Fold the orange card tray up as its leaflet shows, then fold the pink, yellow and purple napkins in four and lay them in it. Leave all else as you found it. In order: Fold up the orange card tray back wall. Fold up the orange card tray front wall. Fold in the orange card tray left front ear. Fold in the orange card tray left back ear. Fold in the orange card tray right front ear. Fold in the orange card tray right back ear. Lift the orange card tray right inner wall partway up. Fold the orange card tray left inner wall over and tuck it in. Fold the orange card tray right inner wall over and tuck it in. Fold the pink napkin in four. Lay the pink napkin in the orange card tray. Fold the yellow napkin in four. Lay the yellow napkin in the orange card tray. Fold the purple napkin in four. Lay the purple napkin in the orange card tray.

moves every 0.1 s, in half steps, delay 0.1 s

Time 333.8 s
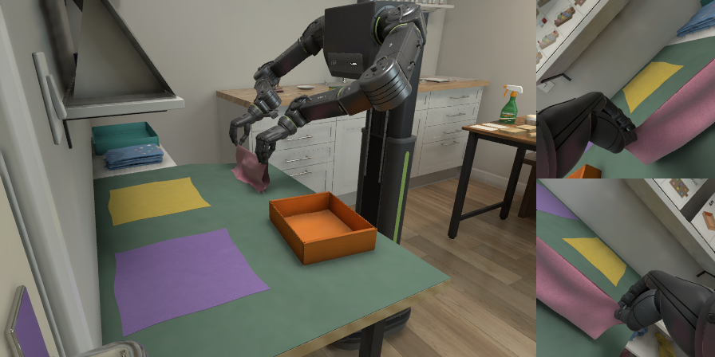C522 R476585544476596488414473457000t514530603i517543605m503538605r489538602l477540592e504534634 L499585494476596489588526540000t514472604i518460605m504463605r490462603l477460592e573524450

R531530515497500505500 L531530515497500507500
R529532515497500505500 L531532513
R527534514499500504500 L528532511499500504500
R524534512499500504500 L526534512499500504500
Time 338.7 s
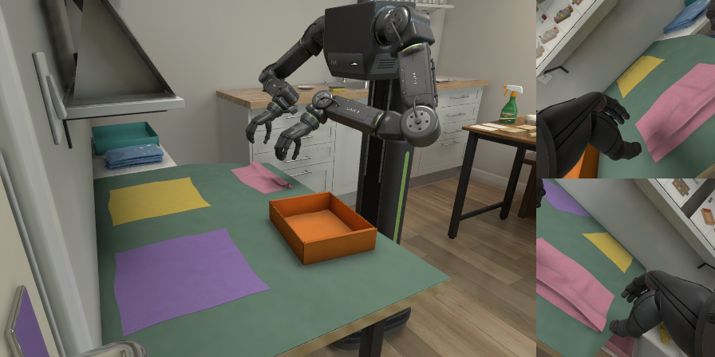C522 R495584552484598492412482456040t513513605i518565605m504566605r489566602l477568591e509536640 L518584503484598493590518540040t512487604i517435605m503435605r489434602l477432592e606553467

R484518489503500493500t500505500i500495500m500495500r500495500l500494500 L482518489503500493500t500495500i500505500m500505500r500505500l500504500
R470532477504500489500 L466532481504500489500r500505500
R460542470506500487500t500504499i500499500m500499500 L457542475506498487500t501496500i500501500m500501500l500504500
R454548465508500487500t501513497i500495499m500497499 L451548472508498487500t501486497i500506499m500502499
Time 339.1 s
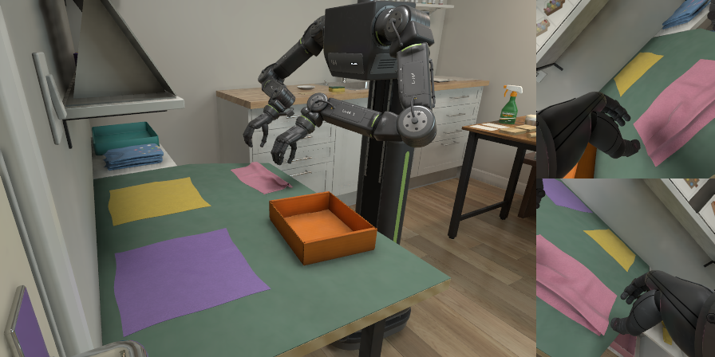C522 R492588550488599494411487456031t513517605i518561605m504561605r489562602l477562591e508537638 L515588501488599494591513540031t512483604i517439605m503439605r489438602l477436592e603553468

R454548465506500485500t500503499i500499500m500499500 L448550470508500487500t500498500i500501500m500501500
R458552469506500487500t501510498i500494499m500497499 L453554473506500489500t501490498i500506499m500504499
R465556473504500489500t499494502i500501501m500500501e491508459 L460558476505500491500t500506502i500498501m500500501
R475552482 L473552484503500493500
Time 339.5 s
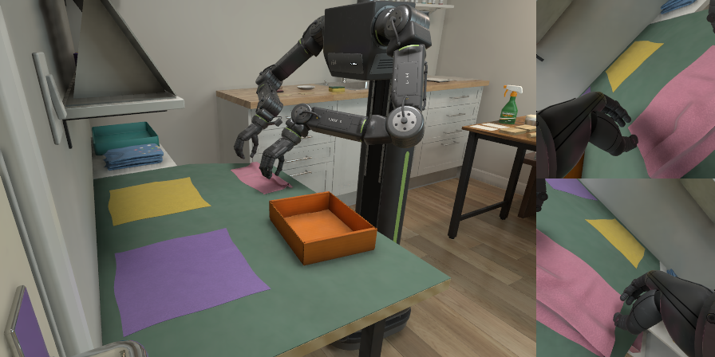C522 R484598544497600498410496456020t513526603i518557604m504560605r489561602l477562591e506539631 L506598496497600499591504541020t513475603i517443605m503441604r489439602l477437592e596554469

R486544490i500503501 L487544492t499507501
R496526499500500500500 L495526497
R500512502
hold
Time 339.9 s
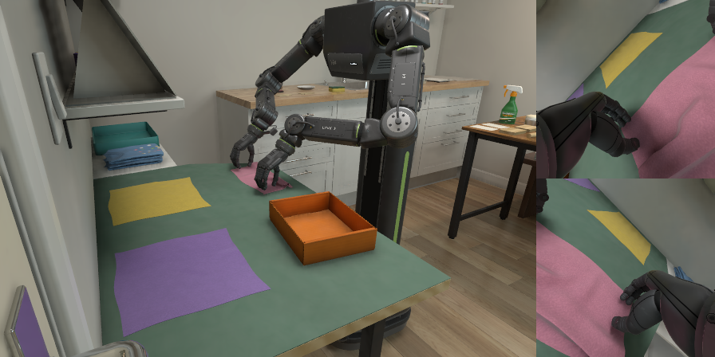C522 R481605542499600499410499456028t512519605i518560605m504560606r489561602l477562591e506540627 L503605495499600500591501541028t512481604i517440606m503440605r489439602l477437592e593555471

hold
hold
L502502500
R502502500 L502504502
L502506502
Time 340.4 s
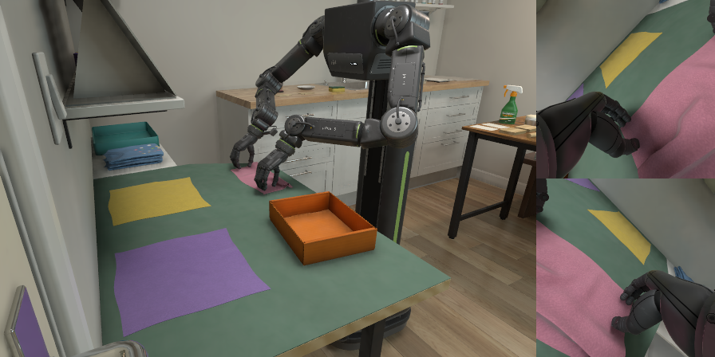C522 R481605542499600499410498456028t512519605i518560605m504560606r489561602l477562591e506540627 L503605495499600500591501541029t512481604i517440606m503440605r489439602l477437592e593555471

R502502500 L502506502
R502502502 L502506500
L502506500
R502502502 L502506500
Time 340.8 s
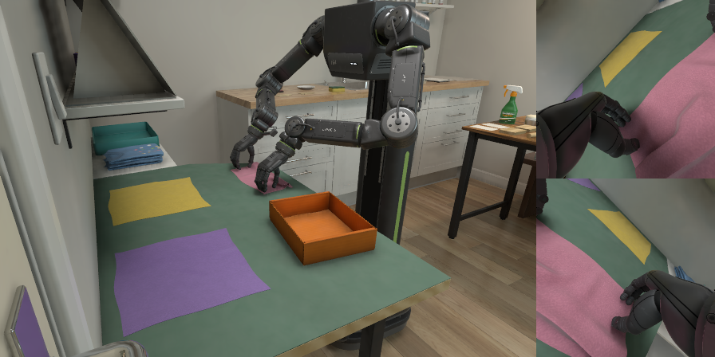C522 R481606542499600499410498456028t512519605i518560605m504560606r489561602l477562591e506541626 L503606495499600499591501541029t512481604i517440606m503440605r489439602l477437592e593555471

R500502500 L502506502
L502506502
R500502500
R502502500
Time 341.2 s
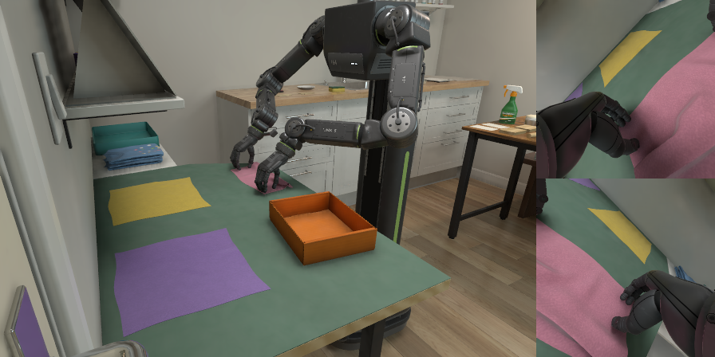C522 R481606542499600499410498456028t512519605i518560605m504560606r489561602l477562591e507541626 L503607495499600499591501541029t512481604i517440606m503440605r489439602l477437592e593555472

R502502500 Li501500500
R502502500 Lt501500501
R500504500
Lm500499500
Lt501501500i500500499
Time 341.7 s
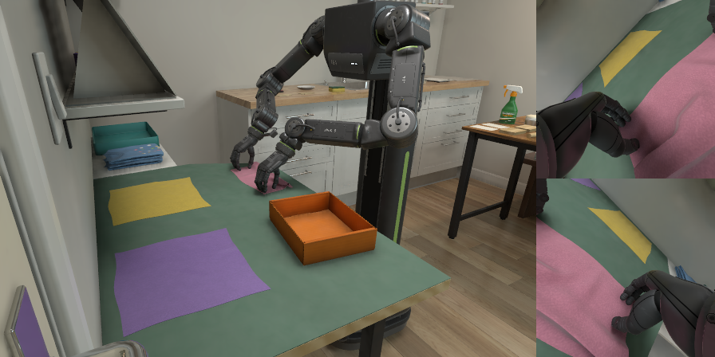C522 R481607542499600499410498456029t512519605i518560605m504560606r489561602l477562591e507541626 L503607495499600500591501541028t512481605i518440606m503440605r489439602l477437592e593555472

hold
Rt501499500
Rt501499499 Li500500501
Rm499500499 Lt502501501
Rt501505500i500494500m500494500r500495500l500495500 Lt501496500i500503500m500505500r500505500l500504500
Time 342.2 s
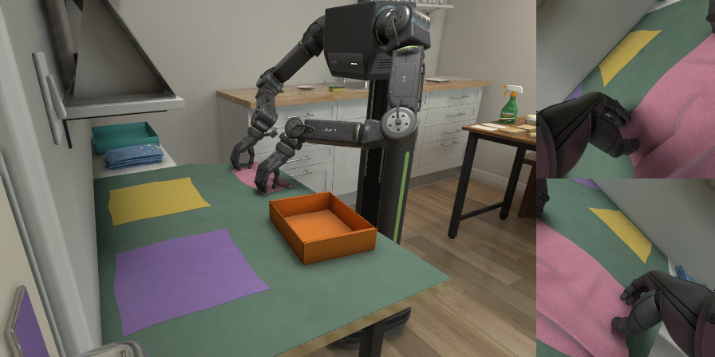C522 R481607542499600499410498456029t512518604i518560605m504560605r489561602l477562591e507541626 L503607495499600500591501541029t512481604i518440605m503440605r489439602l477437592e593555472

Rt500504500m500495500 L502504500i500505500
R502504502i500494500l500495500 Lt501495500i500506500m500505500r500505500l500504500
Rt500505500i500493500m500495500r500495500l500495500 Lt501495500m500505500r500505500l500505500
Ri500494500m500495500l500495500 Lt501495500i500506500m500505500r500505500l500505500
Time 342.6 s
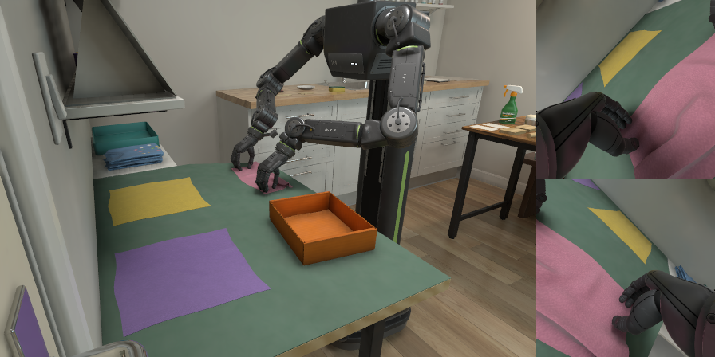C522 R481607542498600499410498456022t512521604i518555606m503555605r489556602l477557591e507541626 L503607495499600500591501541023t512480605i518445606m503444605r489444602l477442592e593555472

Ri500493499m500495500r500495500 Lt501494500i500506500m500505500r500505500l500506500
Rt500505500i500491499m500494500r500495500l500496500 Lt500494500i500506500m500505500r500506500l500506500
R502504502t500505500m500495500r500495500l500496500 Lt500493500i500507500m500505500r500506500l500506500
Rt500505500i500493500m500494500r500495500l500496500 Lt500492499i500507499m500505500r500506500l500506500
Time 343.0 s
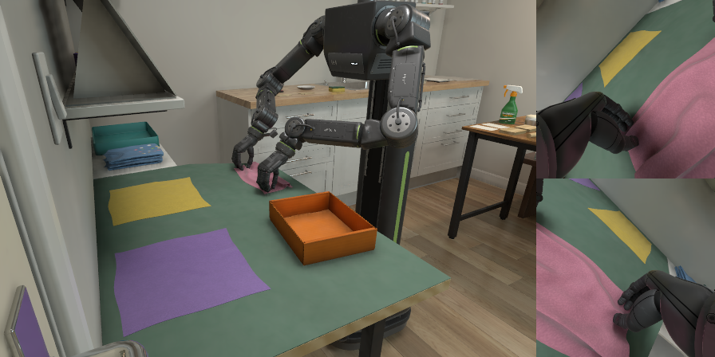C522 R481607542498600499410498456012t512525605i518548606m503549606r489550602l477552591e507541626 L503607495499600500591501541014t512477605i518450606m503450605r489451602l477449592e593555472

Rt500506499i500494499m500494499r500495500l500496500 Lt500491499i500508499m500505500r500506500l500506500
R500506500t500507500i500494499m500494500r500495500l500496500 Lt501491499i500507499m500505500r500506500l500506500
Ri500494498m500494499r500495500l500496500 Lt501497499i500506499m500505500r500506500l500506500
Rt500501500m500494500r500495500l500495500 Lm500505499l500505499
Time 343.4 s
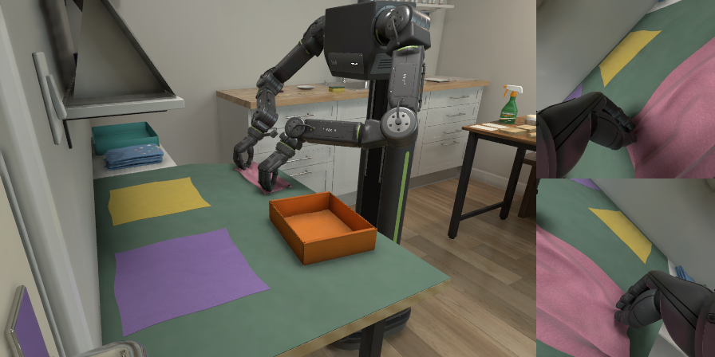C522 R481607542498600499410498456002t513529605i518542605m503544606r489544602l477547592e507541626 L503607495499600500591501541002t512471605i518458605m503456606r489458603l477456592e593555472

R500504502t501508498m500497499r500495500l500494500 Lt501498499m500504500
Rt502521492i498490496m500495497r500496500 Lt502484495i498507497m500502498
Rt504532485i497484492m501493495 Lt503473489i497513494m501505497
R500504502t505534482i497481491m501492495 L502506502t505466483i497517491m501507495
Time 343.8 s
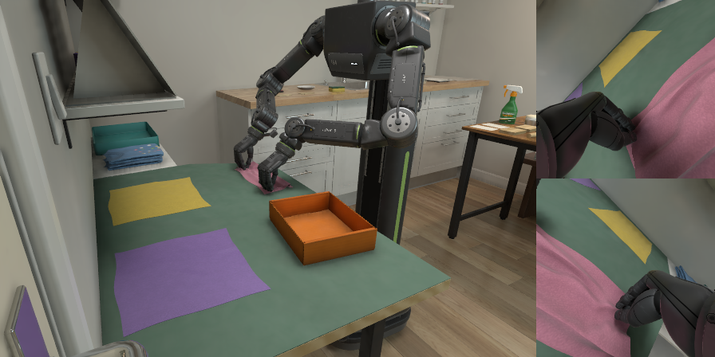C522 R481607542499600499410498456000t512530605i517542605m503540605r489539602l477541592e507541626 L503607495499600500591501541000t512470604i518460605m503459605r489461603l477460591e593555472

Lr500501500
R500506502t505533482m500491495 Li497517491
hold
Lt504469483i497518490
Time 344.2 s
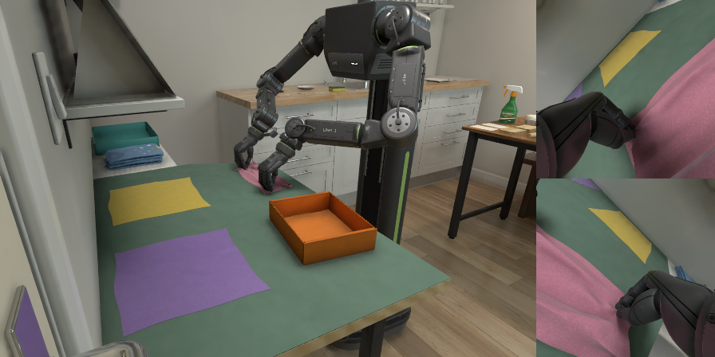C522 R481607542498600499410498456000t512533604i518540605m505541605r489538602l477540592e507541626 L503607495499600500591501541000t512468604i518460605m505459605r489462603l477460591e593555472

hold
R500504500
L500506500
hold
R502506502
hold
hold
R500504500
L502506500
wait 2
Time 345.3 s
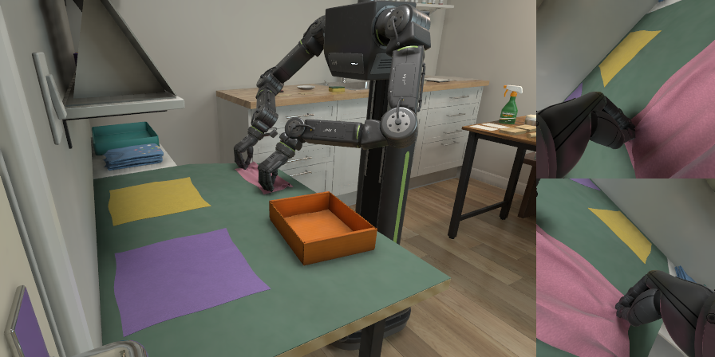C522 R481606542499600499410498456000t512534604i518539605m505541605r489538602l477540592e507541626 L503607495499600499591501541000t512467604i518460605m505459605r489462603l477460591e593555472

R502500502 L502502500
R502494502 L502494500498500502500
R502486502500500502500 L502486500
R502478500499500504500 L502476502499500504500
R504470501 L503468504499500504500
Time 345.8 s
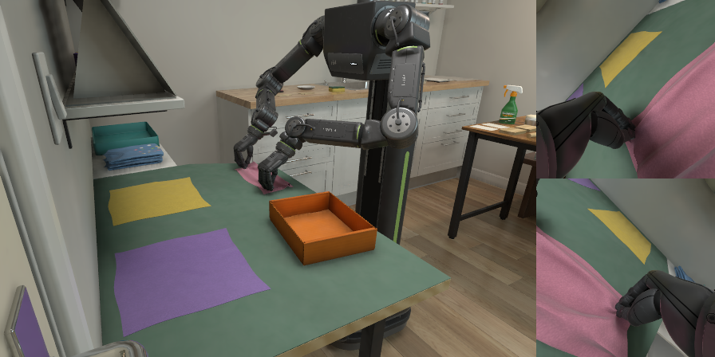C522 R481605542498600499410498456000t512534604i518539604m505541605r489538602l477540592e507541626 L503606495498600499591502541000t512467604i518460605m505459605r489462603l477460591e594555472

R504468501497500505500 L505466503499500504500
R505470503 L504468501497500505500
R504472501499500504500 L504470501497500505500
R504476501499500504500 L504474499
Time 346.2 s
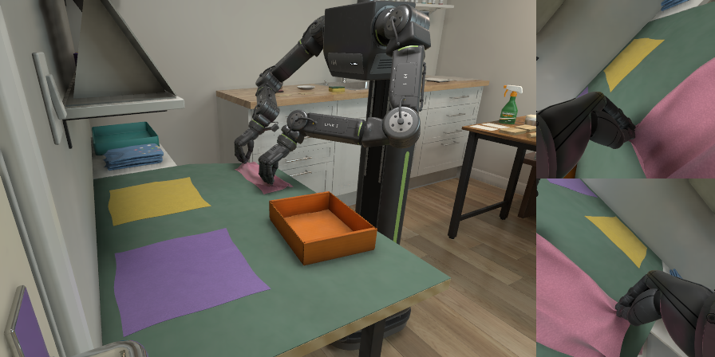C522 R482600542496600498410495456000t512534604i518539604m505542605r489538602l477540592e506540628 L503600495495600498591505541000t512467604i518460605m505459605r489462603l477460591e594555471

R502480500 L504478501499500504500
R502488502
L502494502
hold
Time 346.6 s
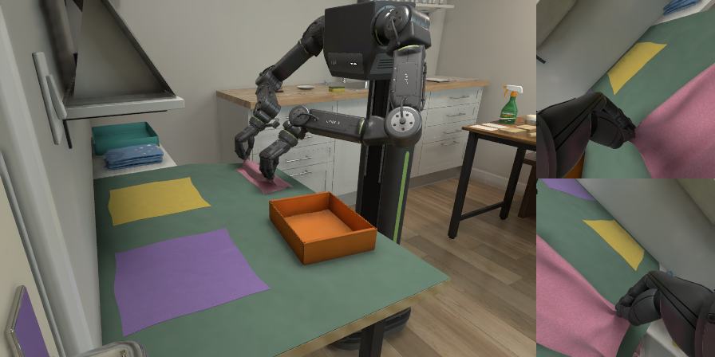C522 R482597542494600497410494456000t512534604i518539604m505542605r489538602l477540592e506539629 L504597495493600497591507541000t512467604i518460605m505459605r489462603l477460591e595554470

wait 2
R502486500497500505500 L502488502498500502500
R502474502495500509500 L504474501497500507500
R502464502496500511500 L504466501495500509500
R504462501496500511500 L505462503496500511500
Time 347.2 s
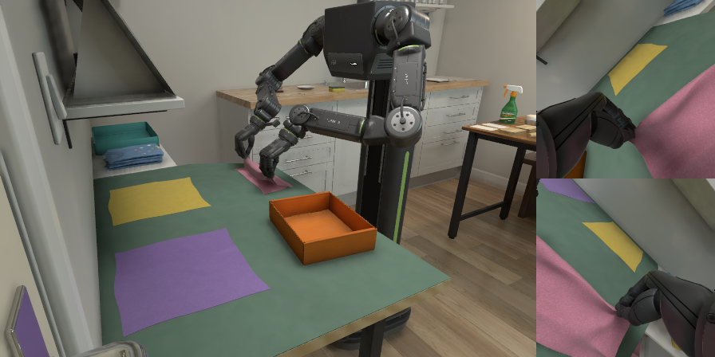C522 R482595542492600496411491456000t512534604i518539604m505542605r489538602l477540592e506539630 L504595495492600496591509541000t512467604i518460605m505459605r489462603l477460591e596554470

R504464499494500511500e495490507 L505464503496500511500
R504464501494500511500 L507462503496500511500
R511462506494500511500 L513462506496500511500
R520462509494500511500 L522460508494498511500e515496491
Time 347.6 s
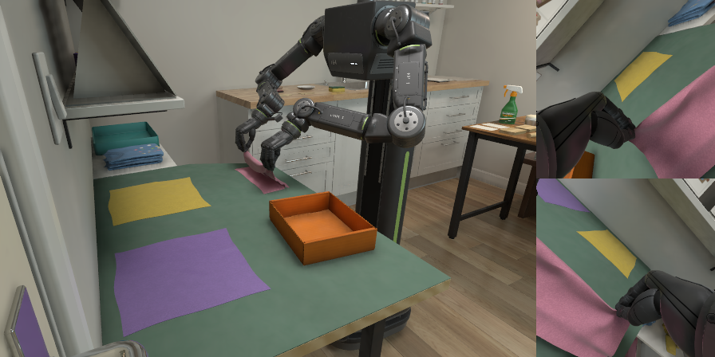C522 R482589542486599493412484456000t512534604i518539604m505542605r489538602l477540592e506538631 L504589495486599494590516540000t512467604i518460605m505459605r489462603l477460591e597554469

R526462512494500513500 L528460511494498513500
R528464511494500513500 L531462513494500513500
R531472515494502511500 L533472515494500511500
R535484516493500509500 L535480516496500511500
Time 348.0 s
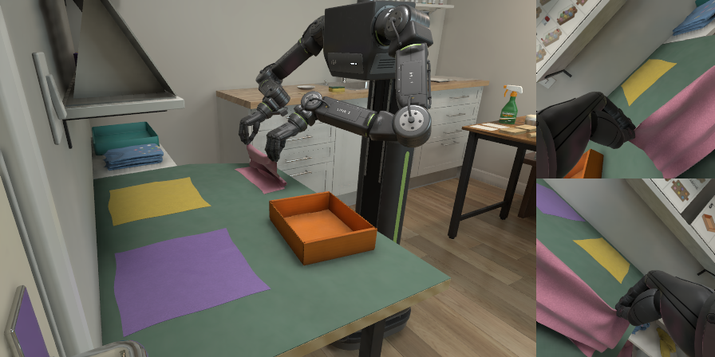C522 R485582544478597489413476457000t512534604i518539604m505542605r489538602l477540592e507537634 L508582497478597491588524540000t512467604i518460605m505459605r489462603l477460591e601553467

R538492518495500509500 L539488518495500509500e537510512
R538494518495500509500 L540490520495500509500e544514523
R539496518495500509500e527518516 L540492520495500509500e550518534
R539498518495500509500e542528519 L539492518495500509500e553518540
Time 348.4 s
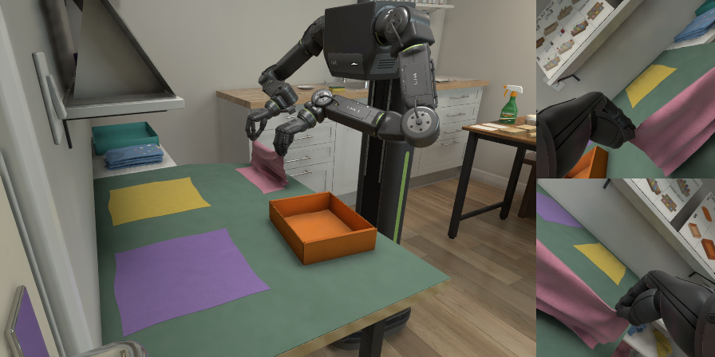C522 R491580547473595486414470458000t512534604i518539604m505542605r489538602l477540592e509538637 L514579500473595488587530539000t512467604i518460605m505459605r489462603l477460591e607554469

R539510518495500509500e555538523 L539502518495500509500e558518543
R539522518495500509500e559538523 L538514518495500509500e560514543
R539532518495500509500e561534522 L538522518495500509500e557508535
R539536518495500509500e563532522 L537526516495500509500e549500524
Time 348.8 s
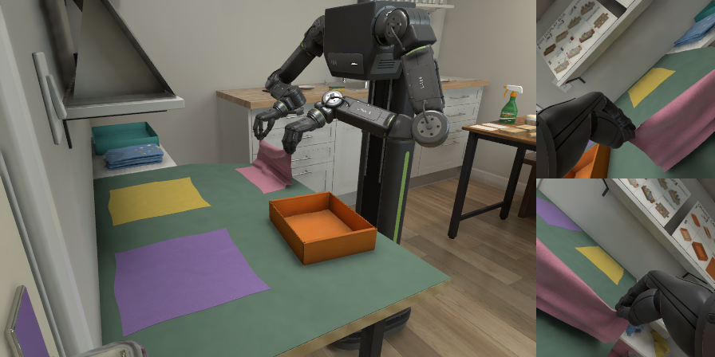C522 R497581549468593484416464459000t512534604i518539604m505542605r489538602l477540592e517544641 L520579503468594486585535538000t512467604i518460605m505459605r489462603l477460591e617557476

R539538518495500509500e564528522 L537526516495500509500e543496515
R538534518495500509500e560524520 L535524516495500509500
R527524514e543516513 L524516512
R515512508499500504500e523508506
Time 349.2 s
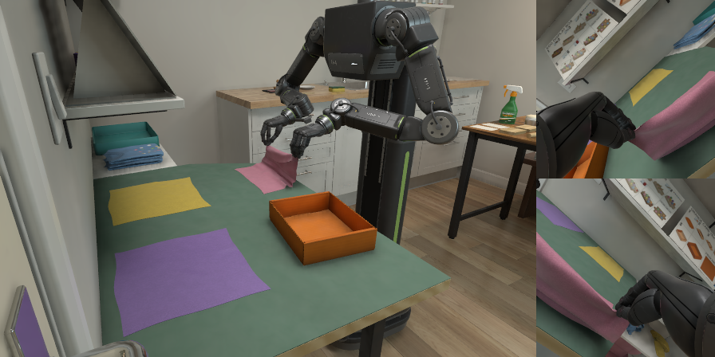C522 R504587552463591482418459460000t512534604i518539604m505542605r489538602l477540592e528549645 L526583505463591483583541537000t512467604i518461605m505459605r489462603l477460591e625557479

hold
hold
hold
hold
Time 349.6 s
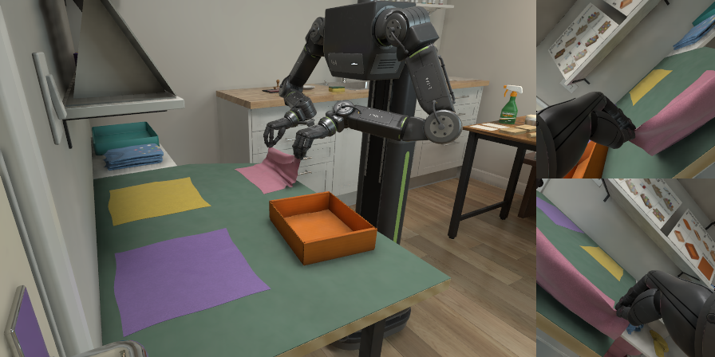C522 R505589553462590481419457460000t512534604i518539604m505542605r489538602l477540592e531550646 L527584506462591483583542537000t512467604i518461605m505459605r489462603l477460591e627557479

hold
R502494502 L504488501
R504490501e511502502 L509474503
R504486501e517504505 L511466504
R507486503e521506505 L511464506500500502500e512500510
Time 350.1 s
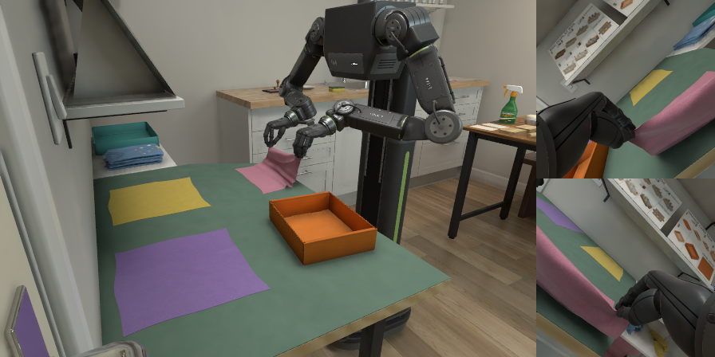C522 R506588553462590481419457460000t512534604i518539604m505542605r489538602l477540592e531550646 L528583506462591483583542537000t512467604i518461605m505459605r489462603l477460591e627556479

R509490505e521506507 L513476508499500504500e520502521
R513498506498502502500e526508508 L517490507e529502526
R515502508497500505500e528508507 L520500509497500505500e528498520
R513504506497500507500e528506507 L520504509497500505500e524496512
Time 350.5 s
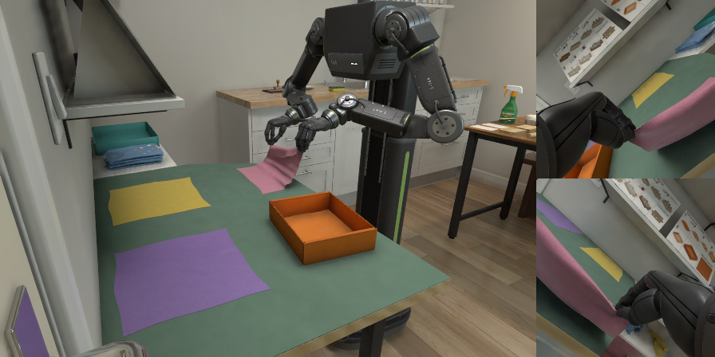C522 R507587554462590481419457460000t512534604i518539604m505542605r489538602l477540592e535551647 L530578507461590483582543537000t512467604i518461605m505459605r489462603l477460591e630556482

R511504504499500504500 L515504506
hold
R502500502
hold
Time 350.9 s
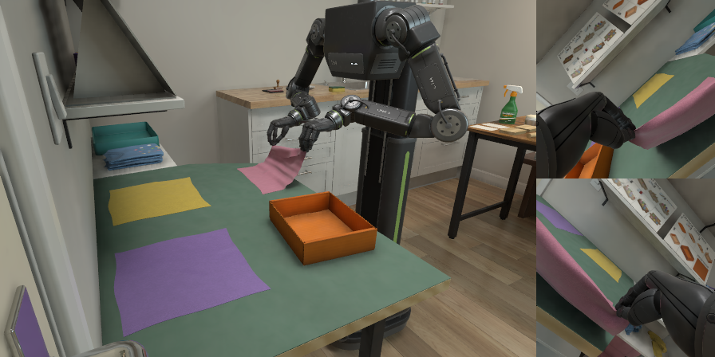C522 R509587554459589480420455461000t512534604i518539604m505542605r489538602l477540592e539552648 L532579508459589482581545536000t512467604i518461605m505459605r489462603l477460591e633556483

hold
hold
hold
L500500498
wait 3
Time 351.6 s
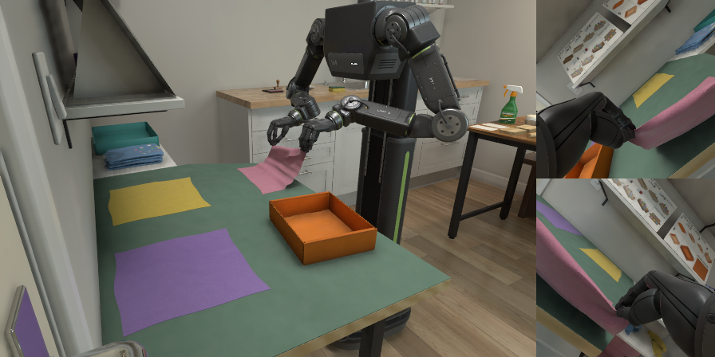C522 R509587554459589480420455461000t512534604i518539604m505542605r489538602l477540592e539552648 L532579508459589481581545536000t512467604i518461605m505459605r489462603l477460591e633556483

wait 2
R500498500 L495506497
R498498498e512504500 L489512494
R496498499e518506499 L485518492500500502500
R493498497e518508499 L482518491
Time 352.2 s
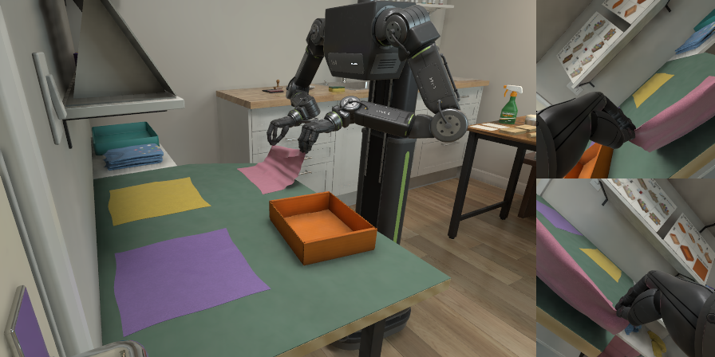C522 R508587554459589480420455461000t512534604i518539604m505542605r489538602l477540592e539552648 L531580507459589481581545536000t512467604i518461605m505459605r489462603l477460591e633556483

R489498494 L476512488
R482498491 L467506485
R476500488 L461502482
R472500489 L461500482
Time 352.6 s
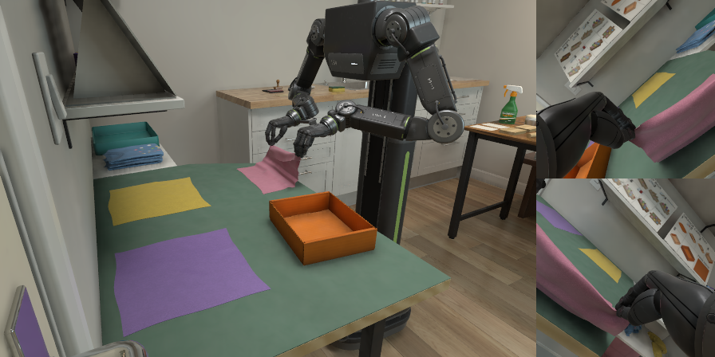C522 R506587553459589480420455461000t512534604i518539604m505542605r489538602l477540592e541553647 L527583505458589481581546536000t512467604i518461605m505459605r489462603l477460591e630557482

R471504487 L461504482
R474506488 L462508482
R473508486 L462512482
R474508488 L464512482e466504494
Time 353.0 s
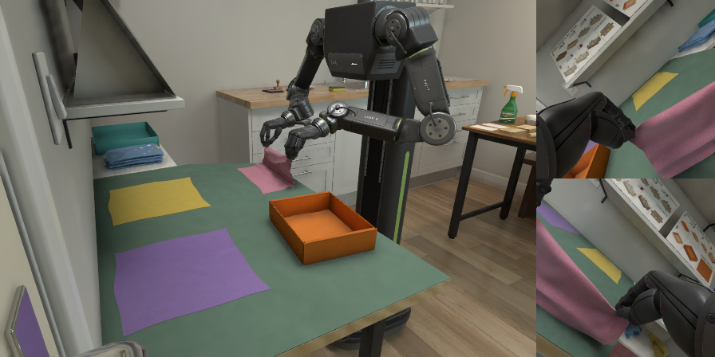C522 R501588551459589480420455461000t512534604i518539604m505542605r489538602l477540592e539554645 L520584502458589482581546536000t512467604i518461605m505459605r489462603l477460591e624559482

R476512488 L467516483e468504493
R478512490 L469520485e473504494
R478514490 L471522487e476504500
R480514491 L474522488e476504502
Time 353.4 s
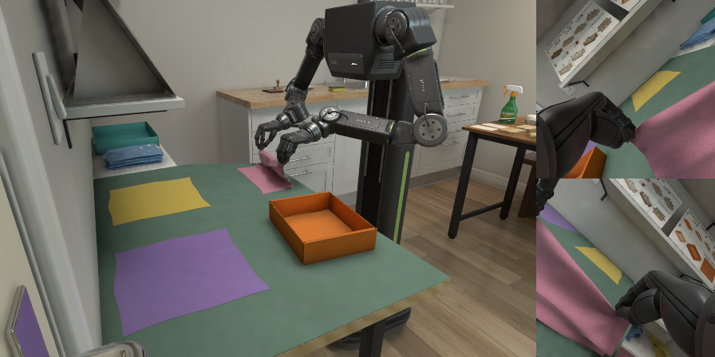C522 R496590549459589480420455461000t512534604i518539604m505542605r489538602l477540592e537554643 L513587499458589482581546536000t512467604i518461605m505459605r489462603l477460591e619560481

R482516491 L474526488
R483518493 L476530490
R485518492 L476532488
R485518494 L480532489
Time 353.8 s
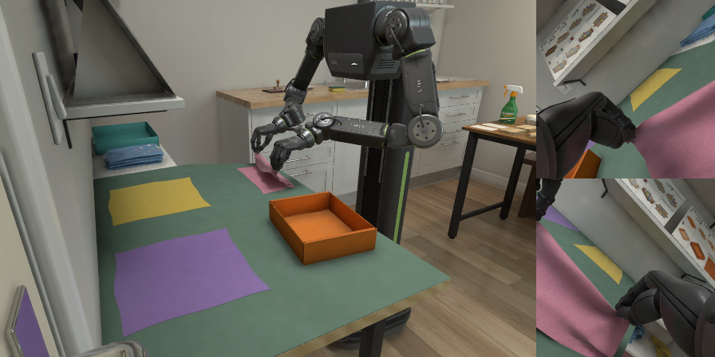C522 R493593547459589480420455461000t512534604i518539604m505542605r489538602l477540592e536555641 L508591497458589482581546536000t512467604i518461605m505459605r489462603l477460591e615561482

R489512496 L487522492
R495506497
hold
hold
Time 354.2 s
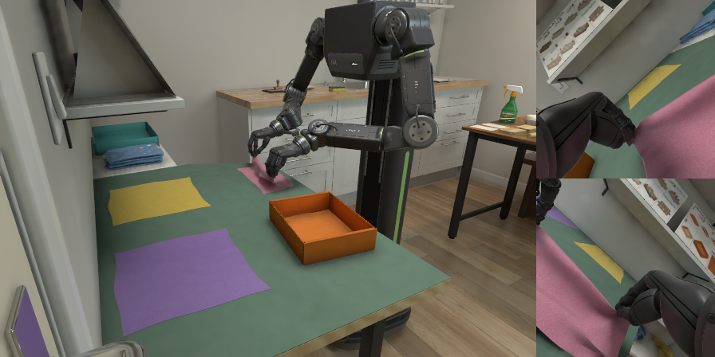C522 R491596546459589480420455461000t512534604i518539604m505542605r489538602l477540592e535555639 L505596496458589482581546536000t512467604i518461605m505459605r489462603l477460591e613561483

hold
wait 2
R507486503 L511484506
R511472506 L522468510
R513460508 L531458513
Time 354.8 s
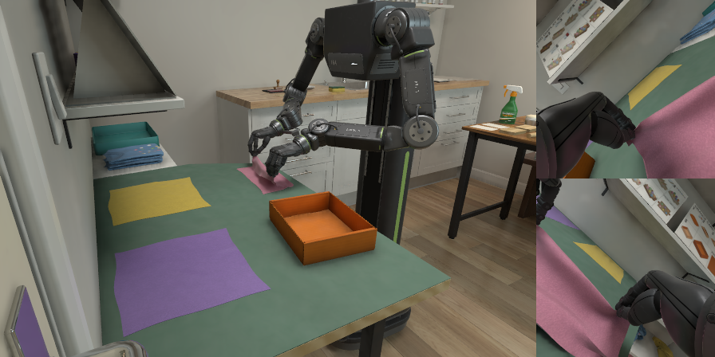C522 R491595547459589480420455461000t512534604i518539604m505542605r489538602l477540592e535555639 L506594496458589482581546536000t512467604i518461605m505459605r489462603l477460591e613561483

R515458508e492490512 L531454515
R515458506 L531454515
R515460506 L531456515500498498500e517492491
R526464512 L539460518e523492494
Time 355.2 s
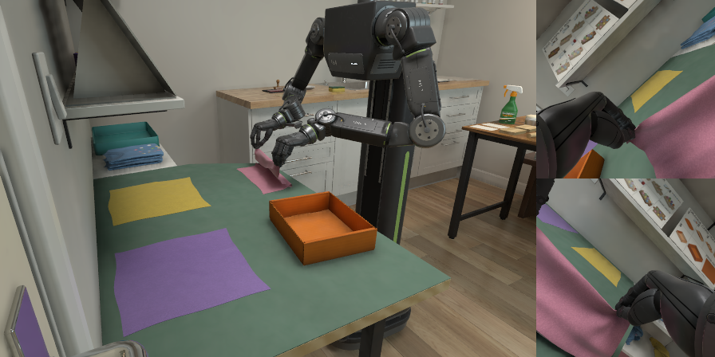C522 R493587548459589480420455461000t512534604i518539604m505542605r489538602l477540592e535554641 L511587498458589482581546536000t512467604i518461605m505459605r489462603l477460591e617560482

R538472518 L550464522e532492497
R548476522 L557468527
R550480522e534502523 L560472528
R548492520498500502500e548506520 L555484525498500502500
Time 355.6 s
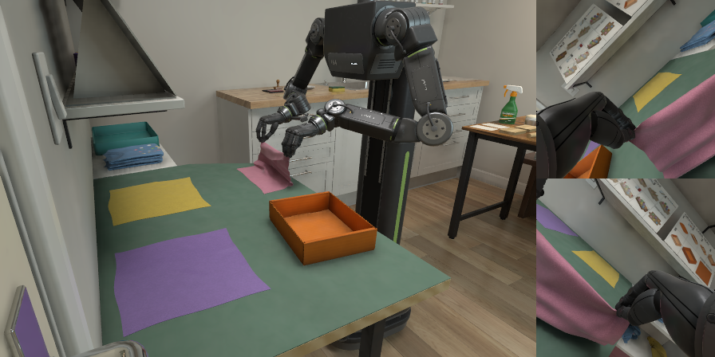C522 R500582550459589480420455461000t512534604i518539604m505542605r489538602l477540592e536553644 L520580502459589481581545537000t512467604i518461605m505459605r489462603l477460591e622559481

R542506519499500504500 L548500522499500504500
R539516518497500507500 L544510521497500507500
R539520518 L542514521
R539520518497500505500 L542514521497500505500
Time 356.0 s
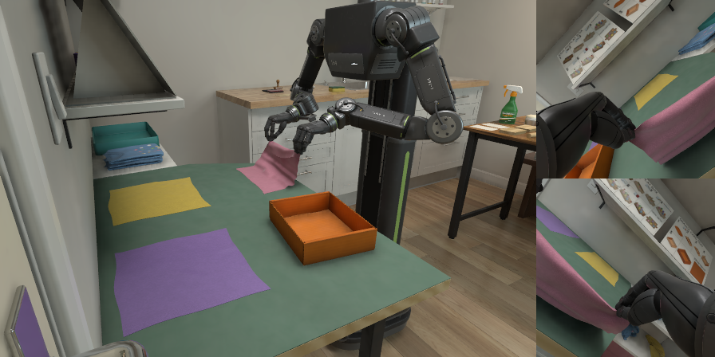C522 R507583554457588479421452461000t512534604i518539604m505542605r489538602l477540592e543553648 L528580506457588480580547536000t512467604i518461605m505459605r489462603l477460591e629557482

R538522518497500505500 L542516519497500505500
R536526518497500505500 L539524518499500504500
R535532516499500504500 L537530516499500504500
R533536515499500504500 L535534516499500504500
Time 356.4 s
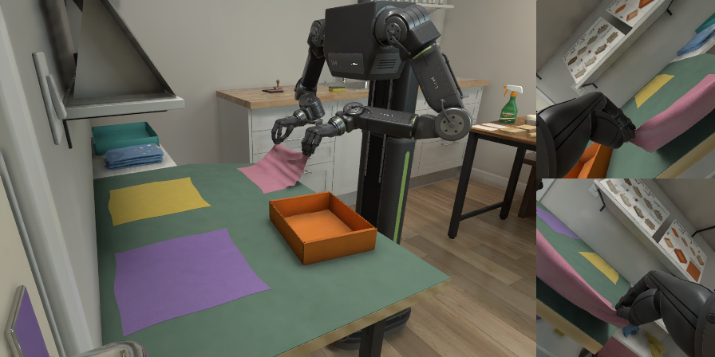C522 R513587557455586477422450462000t512534604i518539604m505542605r489538602l477540592e549553651 L535583509454587479579550536000t512467604i518461605m505459605r489462603l477460591e636555484

R533538515499500504500 L533536517499500504500
R533540515 L533536515499500504500e519490505
R531536515498500502500 L531536515e514492502
R522524510 L522524510e510494500
